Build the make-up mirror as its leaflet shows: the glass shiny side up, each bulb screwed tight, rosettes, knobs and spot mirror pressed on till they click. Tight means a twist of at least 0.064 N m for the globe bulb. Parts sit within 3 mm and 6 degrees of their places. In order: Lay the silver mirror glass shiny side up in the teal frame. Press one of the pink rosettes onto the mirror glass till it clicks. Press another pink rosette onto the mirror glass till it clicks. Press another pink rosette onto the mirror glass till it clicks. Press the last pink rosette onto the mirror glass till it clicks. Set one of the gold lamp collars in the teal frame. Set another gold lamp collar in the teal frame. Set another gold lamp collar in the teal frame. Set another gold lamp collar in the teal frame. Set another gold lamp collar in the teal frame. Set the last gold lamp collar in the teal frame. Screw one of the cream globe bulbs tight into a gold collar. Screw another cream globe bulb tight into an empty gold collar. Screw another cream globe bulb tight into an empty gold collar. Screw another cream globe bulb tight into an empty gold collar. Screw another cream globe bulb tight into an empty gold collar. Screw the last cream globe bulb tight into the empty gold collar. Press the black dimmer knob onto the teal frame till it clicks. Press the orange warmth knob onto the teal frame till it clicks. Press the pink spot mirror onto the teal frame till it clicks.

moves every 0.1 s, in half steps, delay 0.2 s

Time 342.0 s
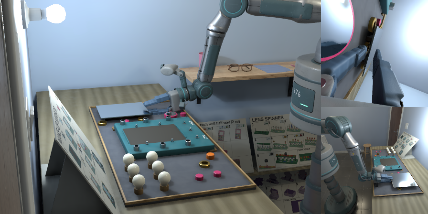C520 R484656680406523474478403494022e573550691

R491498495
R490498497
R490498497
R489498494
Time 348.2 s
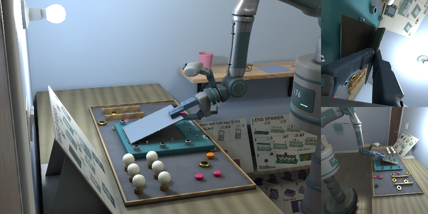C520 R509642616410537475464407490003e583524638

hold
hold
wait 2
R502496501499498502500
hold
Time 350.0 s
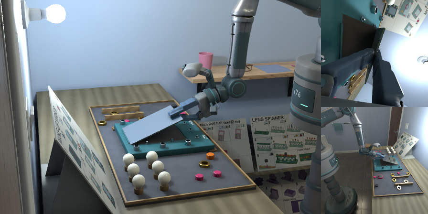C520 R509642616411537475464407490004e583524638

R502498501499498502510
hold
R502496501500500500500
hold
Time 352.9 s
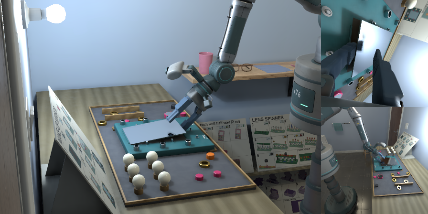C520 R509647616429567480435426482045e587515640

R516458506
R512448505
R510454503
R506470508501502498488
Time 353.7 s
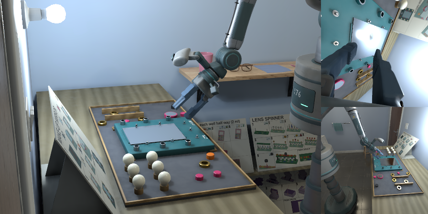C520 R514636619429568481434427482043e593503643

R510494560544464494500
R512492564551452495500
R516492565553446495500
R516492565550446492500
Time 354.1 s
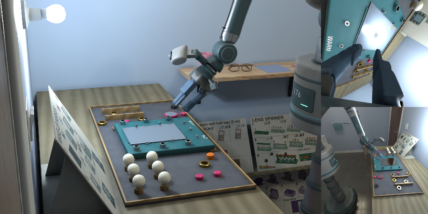C520 R515635629435575486437437455033e594500649

R519492565545452490500
R522490565533466488500
R526488563520484485500
R526488563510498485500
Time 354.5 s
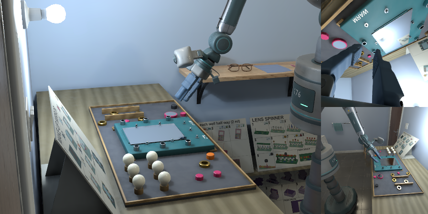C520 R518634643444582491461464415033e596495657

R529488563503508484500
R526490553501510486500
R519490537500508490500
R515494523501504493500
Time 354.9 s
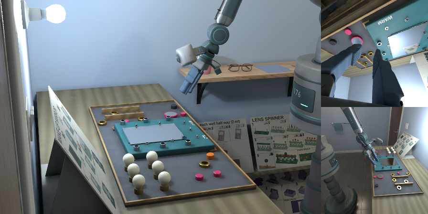C520 R524632657454589496462476411033e599491664

R515494520499504494500
R515494523499504494500
R515494523499504494500
R520492529501506493500
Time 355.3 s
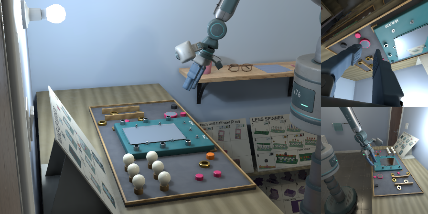C520 R527631663460591498457479412033e600489667

R530488543502508488500
R539484553500510484500
R542482556500510484500
R544480554501500483500
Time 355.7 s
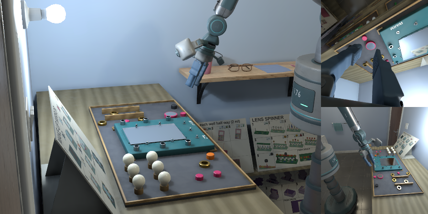C520 R531629669465594499452482414033e602487670

R545480550507480482500
R546478548512458482500
R549478548514440483500
R551476548512432482500
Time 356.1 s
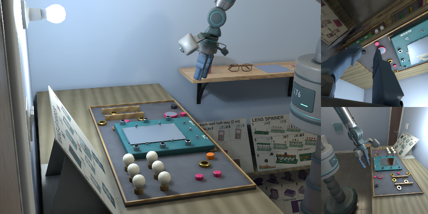C520 R540626681477597500452489413033e607483676

R554476545511428480500
R552476540507434482500
R550476536504450485500
R544478531501468486500
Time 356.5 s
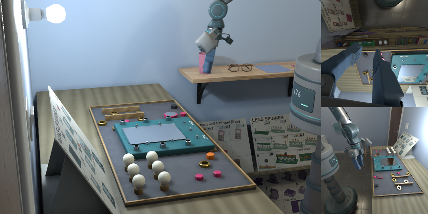C520 R551621692489599501499501400033e612479681

R536482522500484487500
R524486515499494492500
R513492506
hold
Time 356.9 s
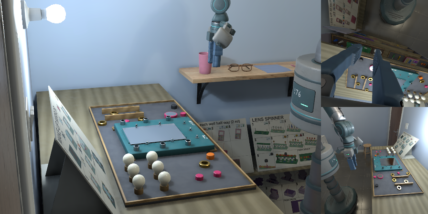C520 R560617699499600500526500404033e617477685

hold
hold
hold
hold
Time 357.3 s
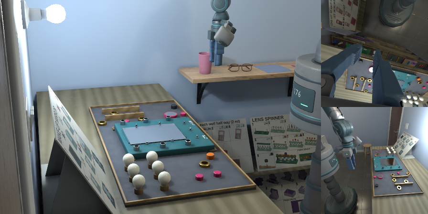C520 R561616699501600500527500404033e617476685

R503498497
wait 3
B502500500
B510501500
B522503500
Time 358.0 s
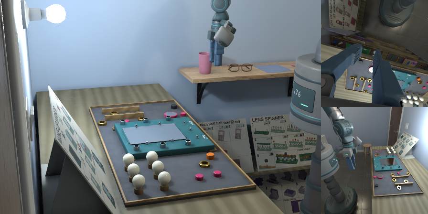C520 R561616699501600500527500404033e617476685

B534505500
B544507500
B552508499
B558509499
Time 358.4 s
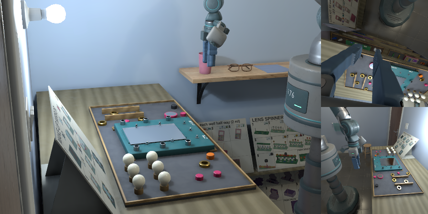C520 R551616695500600500527500404033e609477681

B560509499
B559509500
B556509500
B550508500
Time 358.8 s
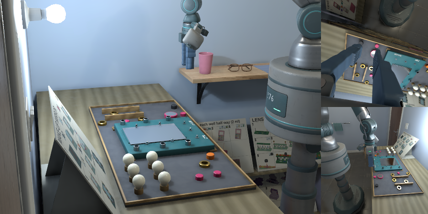C520 R528616684501600500526500404033e587477671

B542506499
B531504499
B520503500
hold
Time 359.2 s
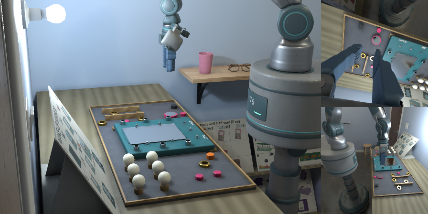C520 R509616675501600500526500404033e567476661

hold
hold
hold
R498500496
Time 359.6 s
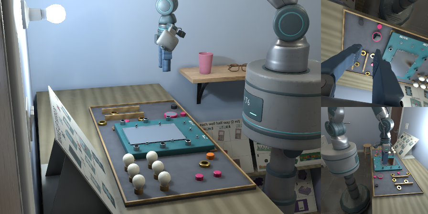C520 R507616674501600500526500404033e563476659

hold
hold
R504498495
R507502485
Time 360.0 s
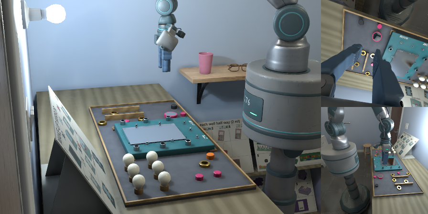C520 R506616674501600500526500404033e563476659

R512506466
R518512440497500500500
R526520418496500499500
R531524406496500499500
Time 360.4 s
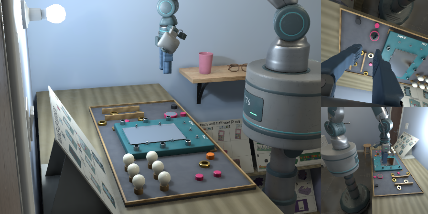C520 R508618669501600500526499404033e563476658

R532524402
R533524400496500502500
R533524400
R533524400
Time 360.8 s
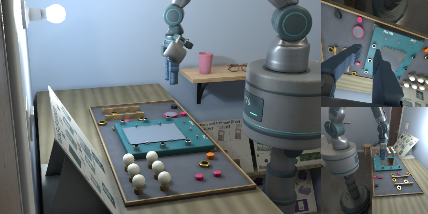C520 R514623649501600498526497404033e561476649

R532524399
R532526399
R532526399
R533524400
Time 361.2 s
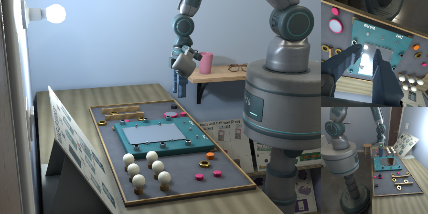C520 R521629627501600497526497404033e559478637

R533524400
R532524402
R530524401
R530526401
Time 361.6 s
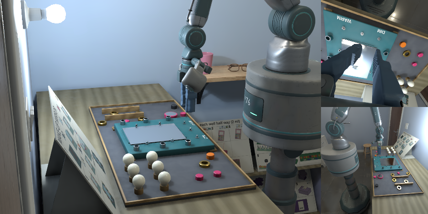C520 R527635606501600498526497404033e558481622

R530524401
R530524401
R530524401
R530524401
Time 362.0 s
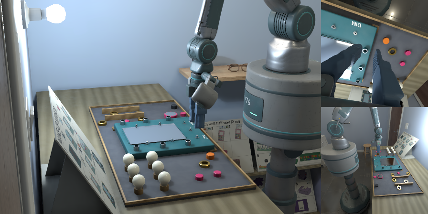C520 R534641584501600498526498404033e560486606

R530524401
R530524401
R531524403
R526526415
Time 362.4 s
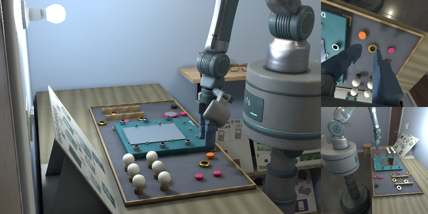C520 R540647562500600498526498404033e564493591

R522526430
R514520455
R508512478
R502504494
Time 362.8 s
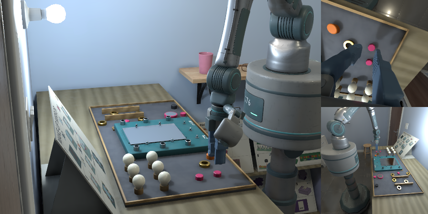C520 R545653545500600498526498404033e568501579

R502500501
hold
R500498503498500499500
hold
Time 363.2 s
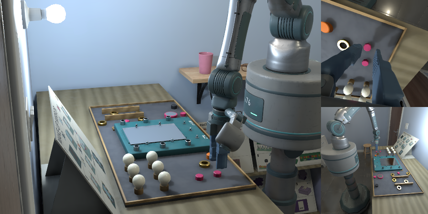C520 R546655543501600497526497404033e569503577

hold
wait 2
R502496504
R501496506
hold
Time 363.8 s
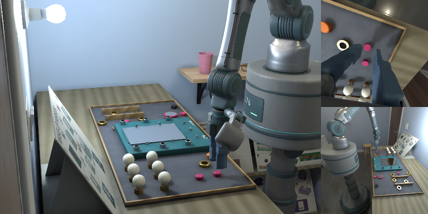C520 R546655543501600496526496404033e568503577

hold
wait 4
R502504504
R502514507
R501526508
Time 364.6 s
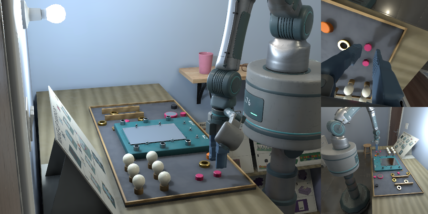C520 R545655544501600496526496404033e568503577

R501532508
R501532508
R501528506
R502518504
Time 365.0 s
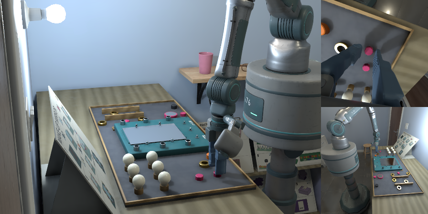C520 R545661545501600497526496404033e566507576

R502508501
hold
R502502501499498502481
hold
